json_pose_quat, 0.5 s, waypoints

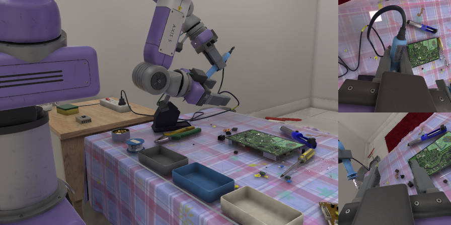R 500 -152 163, 96 0 -28, -15 -86 -49, 66. L 641 -20 217, 41 -39 -83, -41 -89 21, 19. Camera -79 -738 317, 56 79 -25, 81 -58 -4
{"right": {"position": [0.500, -0.152, 0.163], "rotation": [0.160, -0.771, 0.215, -0.578], "gripper": 0.066}, "left": {"position": [0.641, -0.020, 0.217], "rotation": [0.159, 0.939, -0.178, 0.246], "gripper": 0.019}}

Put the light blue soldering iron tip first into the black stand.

{"right": {"position": [0.499, -0.237, 0.143], "rotation": [0.273, -0.709, 0.368, -0.536]}, "left": {"position": [0.647, 0.025, 0.212], "rotation": [0.178, 0.912, -0.251, 0.272], "gripper": 0.000}}
